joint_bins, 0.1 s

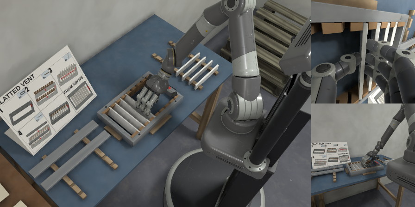R joints 56 41 38 130 30 34 -143, 475 40 48, 16 65 -74, 18 72 67, 3, tips 0 -14 175, 30 12 178, 0 12 177, -30 12 178. Torso joints 730. Camera 76 880 1392, 22 -54 -81, -89 -46 6

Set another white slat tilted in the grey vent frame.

128 128 128 128 128 128 128 0 128 128 128 128 128 128 128 128 128 128 128 128 128
